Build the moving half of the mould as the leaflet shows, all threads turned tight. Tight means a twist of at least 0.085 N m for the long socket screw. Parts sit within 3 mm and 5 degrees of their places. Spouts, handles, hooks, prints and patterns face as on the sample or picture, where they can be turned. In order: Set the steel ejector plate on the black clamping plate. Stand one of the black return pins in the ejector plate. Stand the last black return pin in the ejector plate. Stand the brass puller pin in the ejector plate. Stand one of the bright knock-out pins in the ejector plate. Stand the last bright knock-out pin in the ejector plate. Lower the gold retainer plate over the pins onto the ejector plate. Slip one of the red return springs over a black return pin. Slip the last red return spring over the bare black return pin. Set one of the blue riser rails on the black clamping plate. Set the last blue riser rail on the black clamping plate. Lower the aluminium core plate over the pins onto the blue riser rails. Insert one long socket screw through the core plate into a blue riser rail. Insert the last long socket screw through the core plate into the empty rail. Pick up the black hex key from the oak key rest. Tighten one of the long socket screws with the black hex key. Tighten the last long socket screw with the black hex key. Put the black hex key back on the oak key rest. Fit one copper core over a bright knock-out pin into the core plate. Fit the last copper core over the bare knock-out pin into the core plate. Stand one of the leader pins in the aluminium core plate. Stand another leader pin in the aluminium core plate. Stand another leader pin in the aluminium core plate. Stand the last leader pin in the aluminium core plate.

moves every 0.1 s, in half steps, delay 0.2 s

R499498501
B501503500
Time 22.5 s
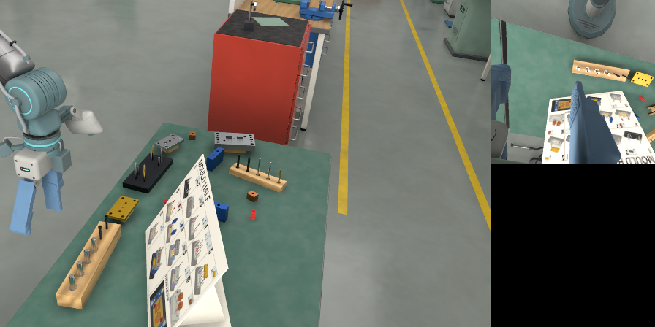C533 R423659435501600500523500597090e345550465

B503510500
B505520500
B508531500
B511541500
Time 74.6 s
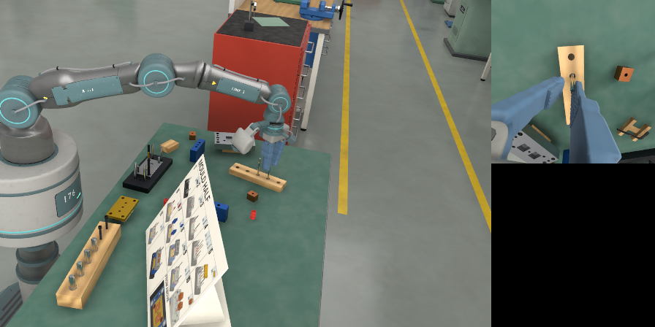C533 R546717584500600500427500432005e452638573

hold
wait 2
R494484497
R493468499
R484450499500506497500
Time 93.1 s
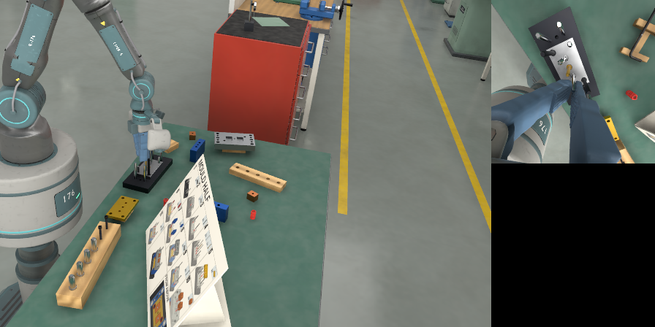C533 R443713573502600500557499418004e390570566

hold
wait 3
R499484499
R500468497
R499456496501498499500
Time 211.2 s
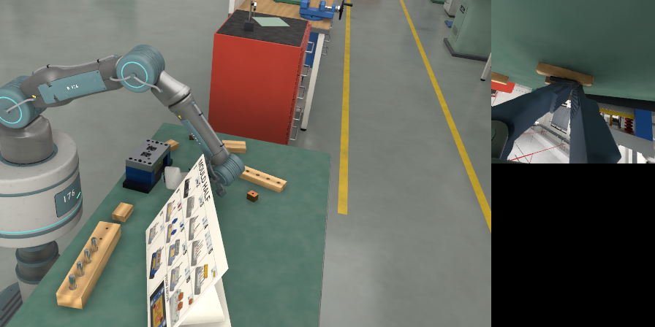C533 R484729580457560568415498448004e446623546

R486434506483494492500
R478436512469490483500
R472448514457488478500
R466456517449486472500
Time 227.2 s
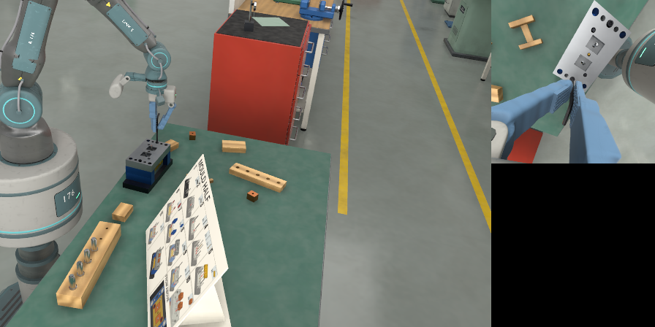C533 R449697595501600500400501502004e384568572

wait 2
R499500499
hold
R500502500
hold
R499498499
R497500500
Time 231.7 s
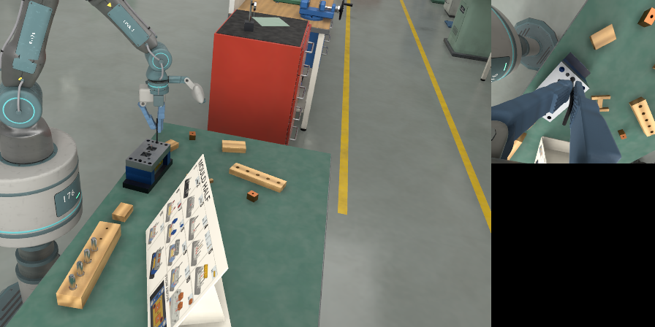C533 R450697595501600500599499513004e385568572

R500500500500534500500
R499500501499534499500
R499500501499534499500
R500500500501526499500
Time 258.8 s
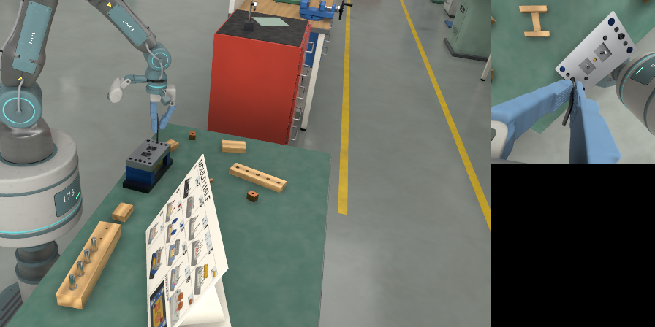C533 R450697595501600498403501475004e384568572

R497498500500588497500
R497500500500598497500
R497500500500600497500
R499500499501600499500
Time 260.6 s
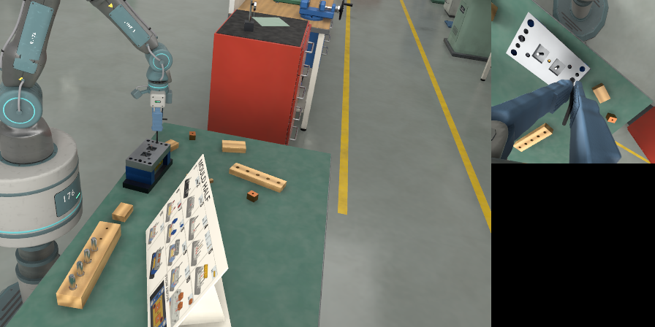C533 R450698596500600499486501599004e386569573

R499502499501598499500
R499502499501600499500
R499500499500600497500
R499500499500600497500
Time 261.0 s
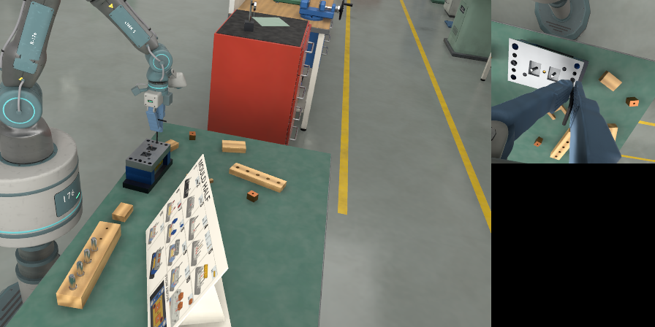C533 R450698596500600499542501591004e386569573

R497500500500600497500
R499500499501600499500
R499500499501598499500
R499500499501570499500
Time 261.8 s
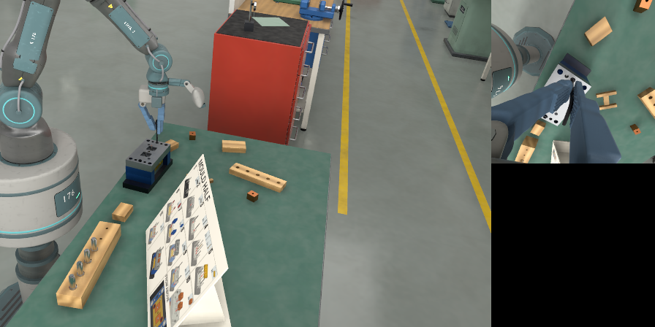C533 R450698595500600500600500505004e386569573

hold
R497500500501534499500
R497500500500568497500
R497500500500586497500
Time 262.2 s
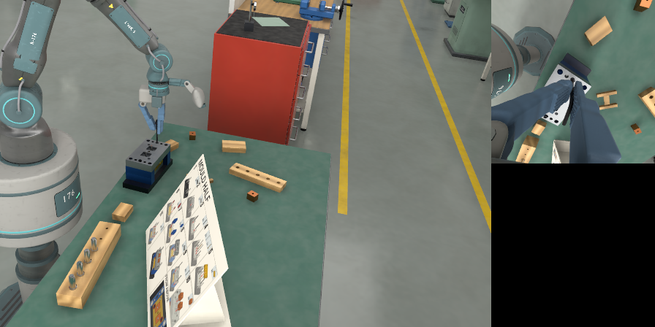C533 R450698595500600499600500503004e386569573

R499500499501586499500
R499500499503586497500
R499498499501580499500
R499492501
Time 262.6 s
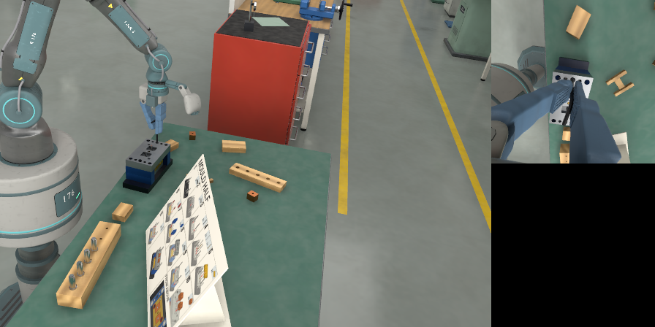C533 R450698595500600500585499447004e385569572

R499486501500506500500
R499486501501476499500
R499492501501464499500
R499496499500460500500
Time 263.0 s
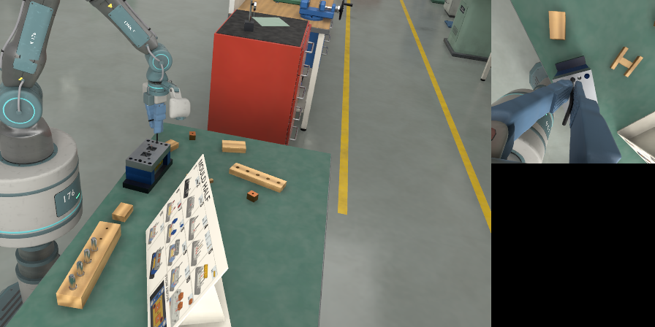C533 R450697595500600499570499429004e384568572

R499498499500460500500
R499498499500460500500
R496498499500456500500
R497496500500430500500
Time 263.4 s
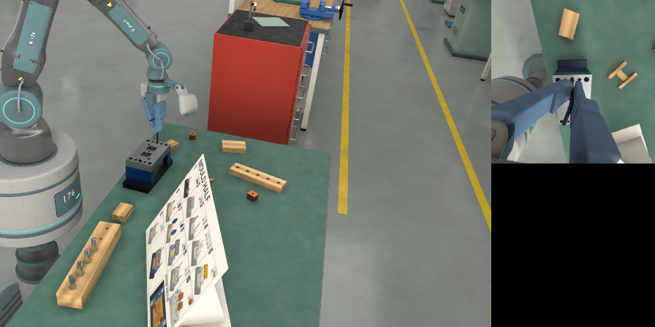C533 R451697595501600500587499451004e385568572

R497496500501400501500
R497498500501384501500
R497498500501382501500
R497498500501382501500
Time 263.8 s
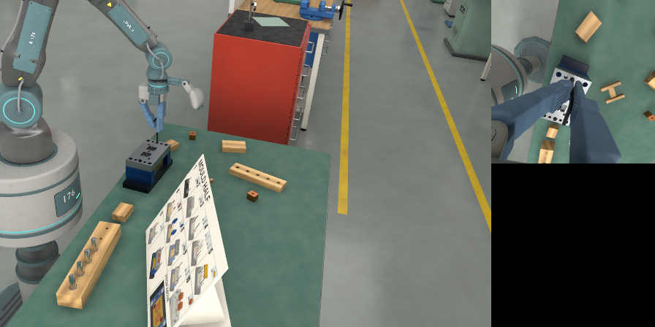C533 R450696596500600500600500504004e385568572

R496496499501382501500
R496498499501380501500
R496498499501380501500
R497498500499380501500
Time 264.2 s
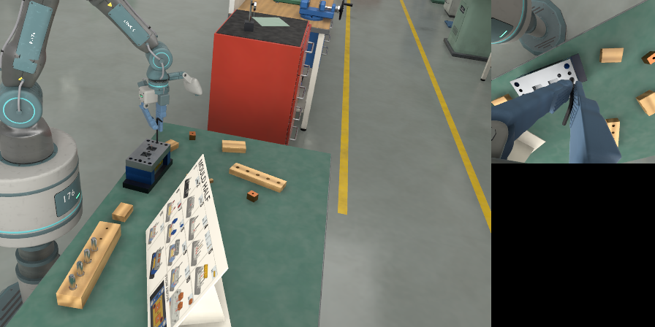C533 R450697596500600500565500576004e385568572

R496496499499382501500
R497496497500382503500
R497498497500380503500
R497498497501380501500
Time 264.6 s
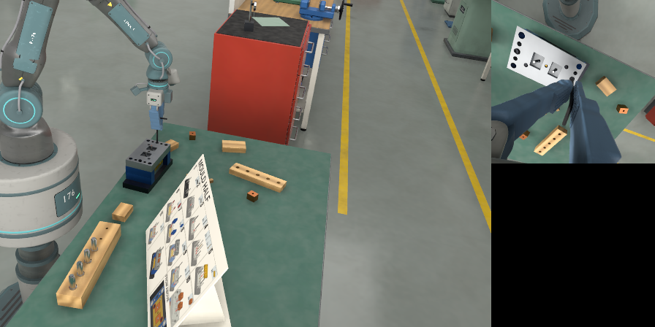C533 R450696596500600498487502599004e384568572

R497498497501380501500
R497496497500380503500
R497498497499380501500
R497498497499380501500
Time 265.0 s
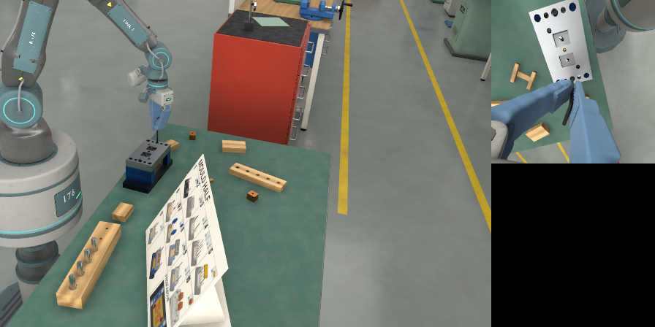C533 R450697596500600499417501556004e384568572

R496498496500388500500
R497500497500428500500
R497504497500470500500
R499506499
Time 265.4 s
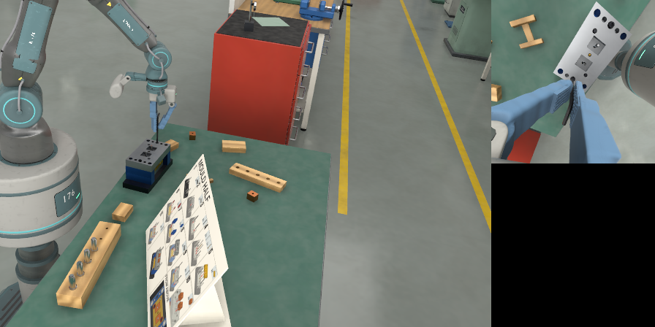C533 R450697595501600499402501480004e384568572

R499506499
R499504499
hold
hold
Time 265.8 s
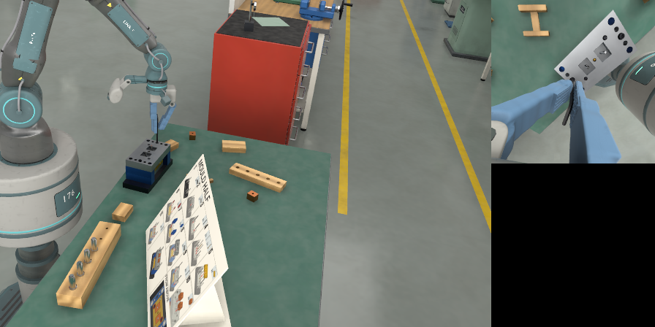C533 R450698595501600498403500475004e385568573

R497500500500538497500
R497500500500576497500
R499500501500596497500
R500500500501596499500
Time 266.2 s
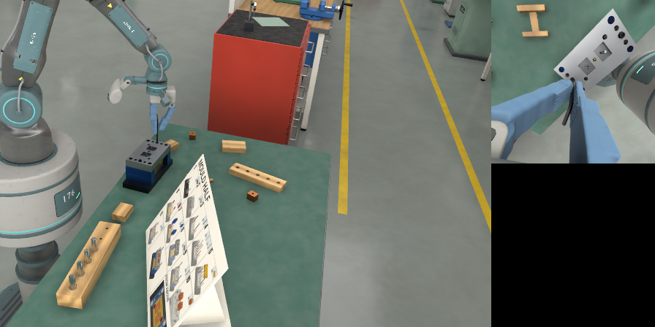C533 R449698595501600498400501491004e385568573

R500500500501598499500
R500500500501594499500
R499500501500574497500
R497500500500550497500
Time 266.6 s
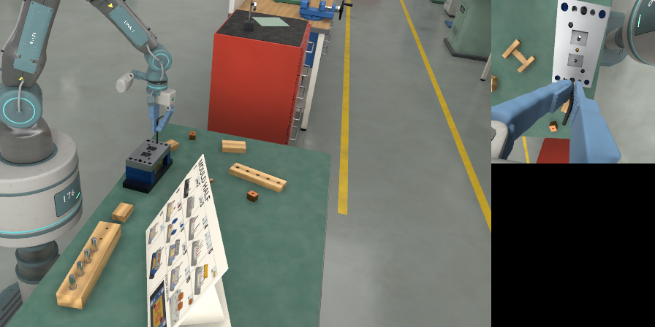C533 R450698595500600498416501555004e386569573

R497500500500536497500
R499500499501532499500
R499500499501532499500
R499500499501536499500
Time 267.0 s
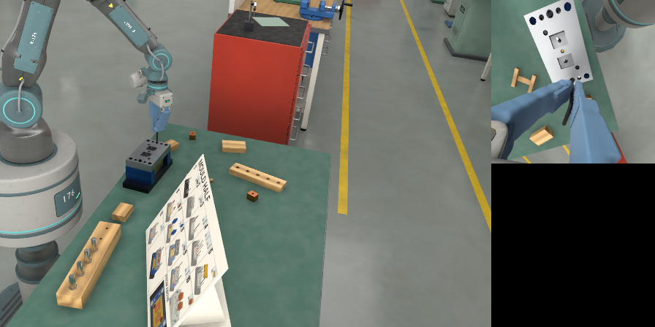C533 R450698596500600498440502580004e386569573

R499500499501558499500
R499500501500578497500
R499500501500580497500
R497500500500566497500
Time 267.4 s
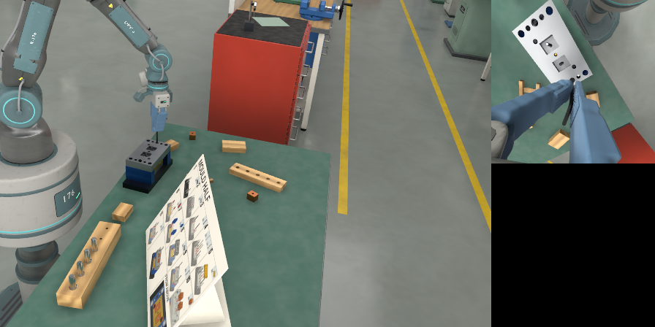C533 R450698596500600499469501595004e386569573

R499500499501544499500
R497500500501528499500
R499500501500522500500
R499500501500520500500
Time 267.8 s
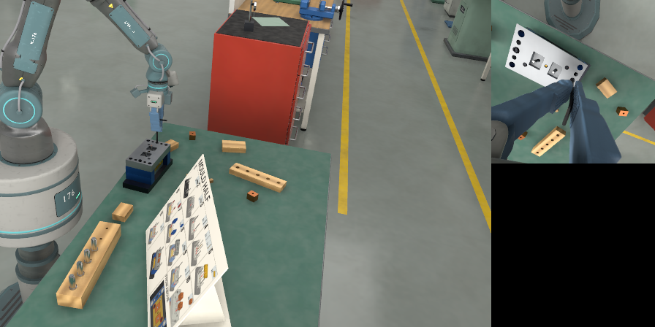C533 R450698596500600499509501600004e386569573

R500500500501518501500
R497500500501522499500
R499500499501534499500
R497500500500548497500
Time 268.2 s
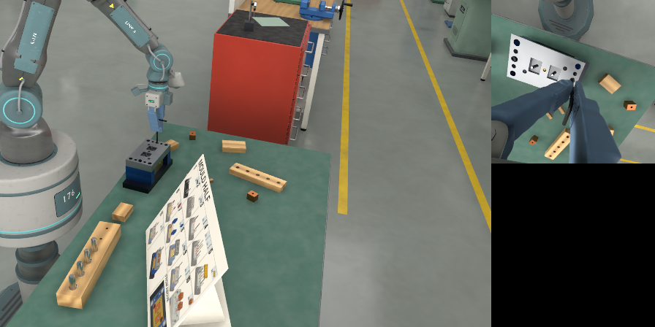C533 R450698596499600498522502597004e386569573

R499500499501554499500
R499500499501556499500
R499500499501556499500
R499500499501558499500
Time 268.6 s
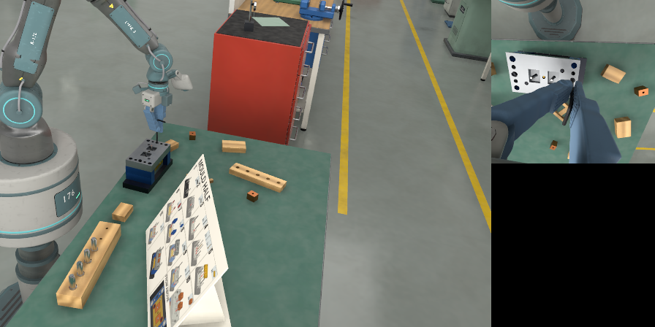C533 R450698596500600499552501585004e386569573

R497500500500558497500
R497500500500558497500
R500500500500556500500
R497500500501554499500
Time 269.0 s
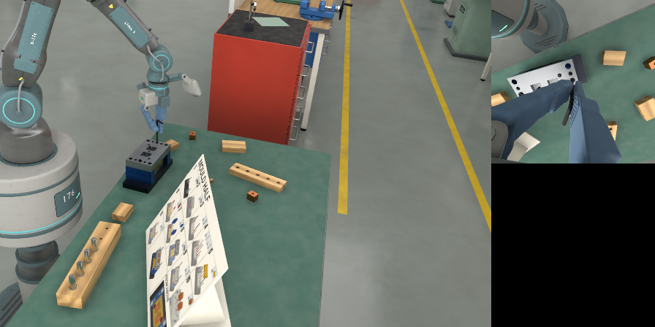C533 R450698596500600499581500558004e386569573

R497500500501542499500
R497500500500528497500
R499500501500520500500
R500500500501520501500
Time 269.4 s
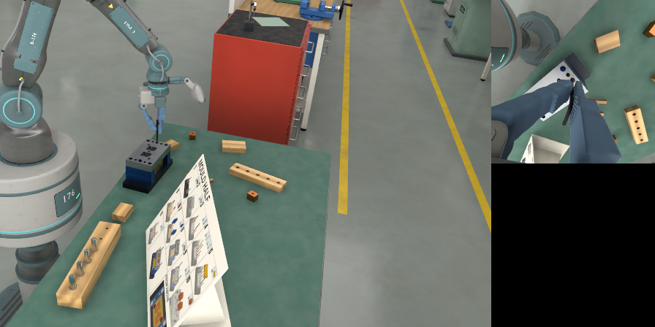C533 R450698595501600499596499529004e386569573

R499500499503520500500
R499500501501522499500
R497500500500534497500
R497500500500546497500
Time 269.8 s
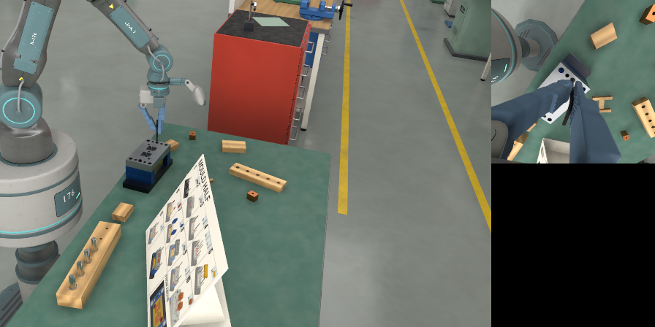C533 R450698595500600500599500516004e386569573

R500500500501554499500
R497500500501556499500
R499500499501558499500
R499500499501556499500
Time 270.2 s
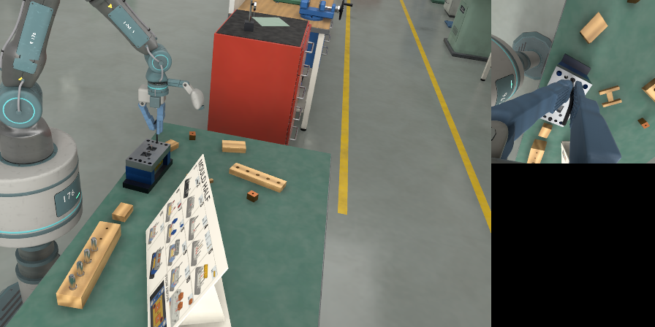C533 R450698595500600499599499484004e386569573

R500500500500542500500
R500500500500528500500
R499500501500520497500
R499500501500520497500
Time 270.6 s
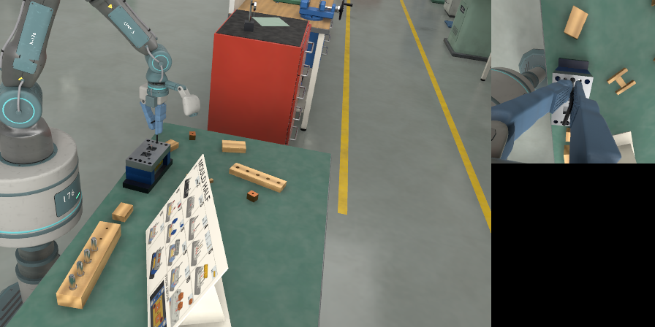C533 R450698595500600500588500452004e386569573

R499500501500520497500
R499500501501522499500
R499500501501534499500
R500500500501542499500
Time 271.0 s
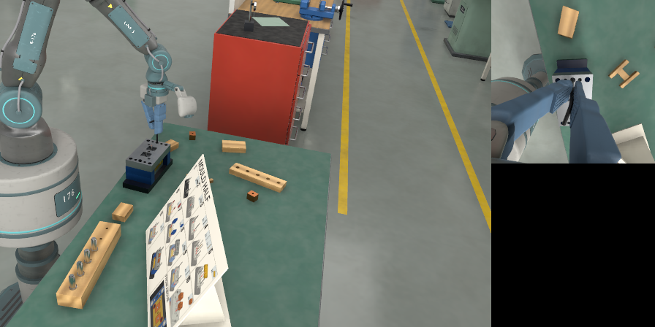C533 R450698595501600499580499441004e385569573

R500500500501532499500
R500500500501514499500
hold
hold
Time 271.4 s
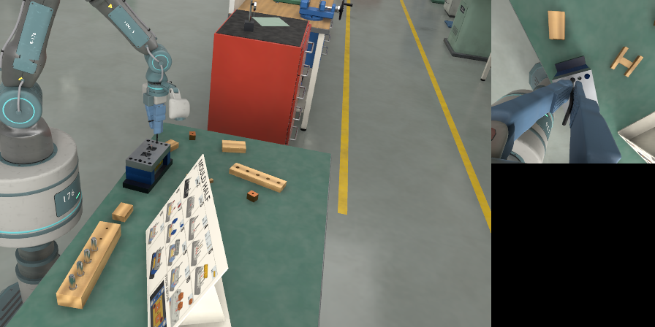C533 R450698595501600499565499424004e386569572

R499492501501492499500
R499486501501478499500
R499486501501442499500
R499492501500406500500
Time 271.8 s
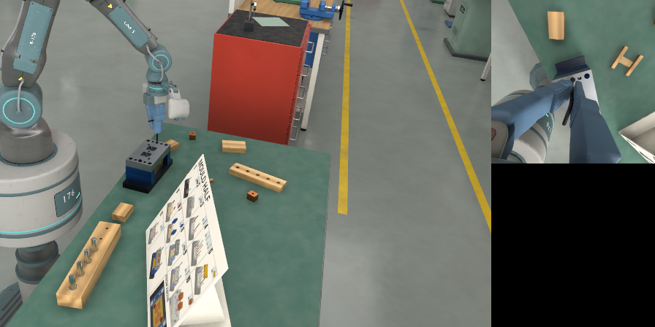C533 R450697595501600499570499428004e385568572

R497496500500384500500
R497498500501380501500
R497496500501382501500
R497498500501382501500
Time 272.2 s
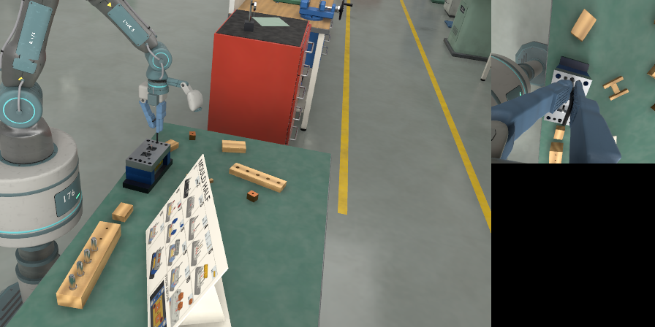C533 R450697596501600500600499493004e384568572

R497498500501380501500
R496498499501380501500
R496496499500382500500
R496498499500390500500
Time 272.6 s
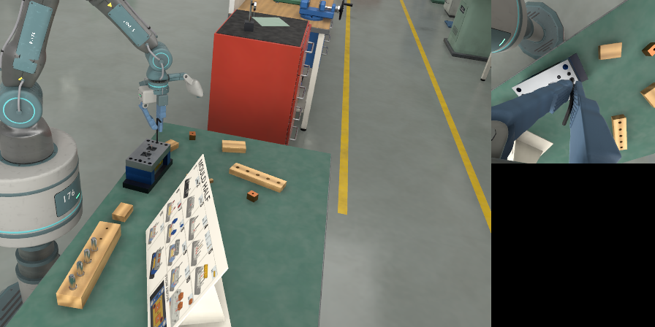C533 R450697596500600500572500569004e385568572

R497500500499426501500
R499504499
R499506499
R499506499
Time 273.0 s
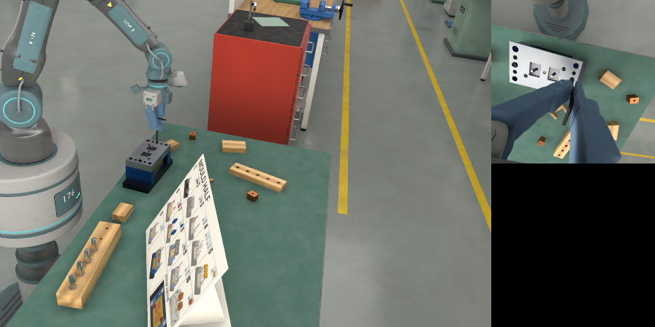C533 R450697596500600499527501596004e385568573

R497504500
hold
hold
R499498499503520500500
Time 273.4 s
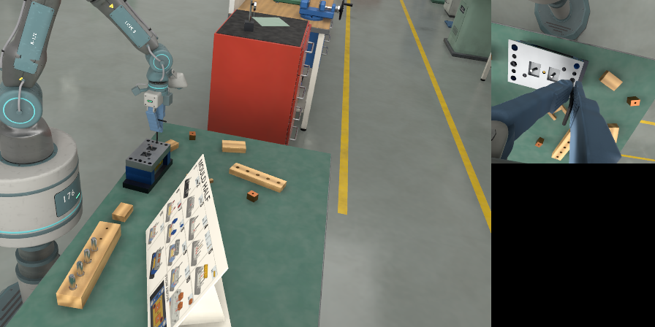C533 R450698596500600498527502596004e386569573

R497500500501542499500
R499500499501556499500
R499500499501556499500
R497500500501556499500
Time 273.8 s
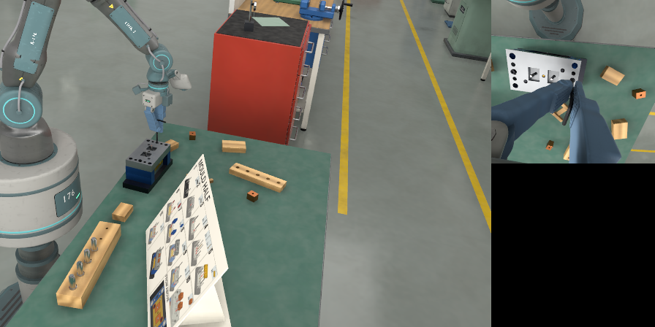C533 R450698596500600499549501587004e386569573

R500500500500556500500
R497500500500556500500
R497500500501554499500
R497500500500542497500
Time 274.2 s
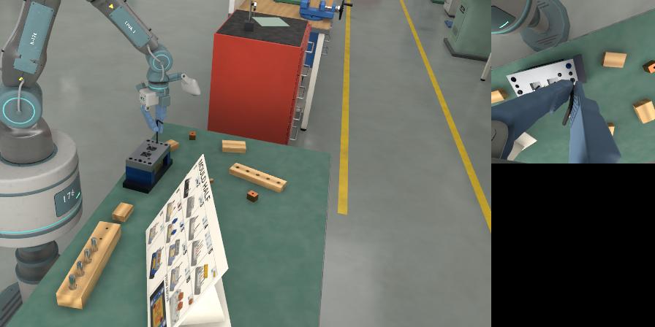C533 R450698596499600499578501562004e386569573

R497500500501528499500
R499500501500520500500
R497500500501520499500
R497500500501520499500
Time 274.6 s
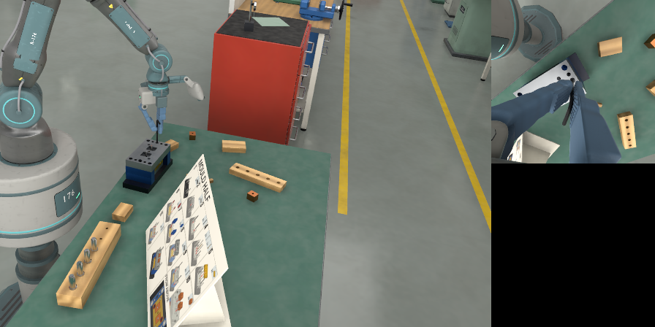C533 R450698595500600500591500542004e386569573

R497500500503520500500
R500500500501532501500
R499500501500546500500
R497500500500556497500
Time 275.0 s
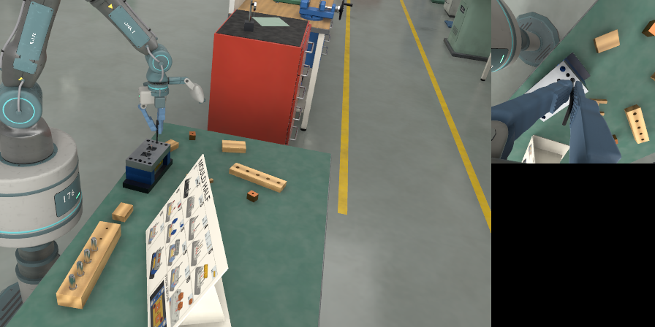C533 R450698595500600500596500527004e386569573

R497500500500554497500
R497500500501542499500
R499500499503528500500
R497500500501520499500
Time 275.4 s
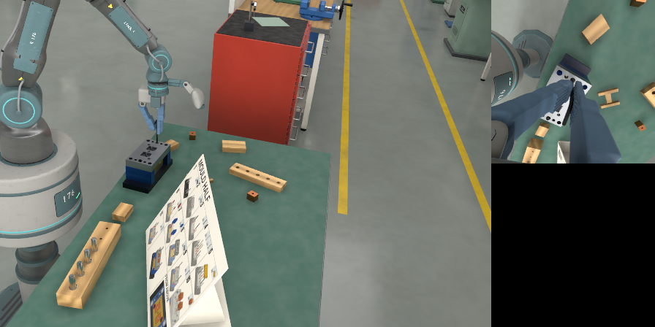C533 R450698595501600499600499491004e386569573

R499500501500518500500
R499500501500518500500
R497500500501522499500
R499500501501534499500
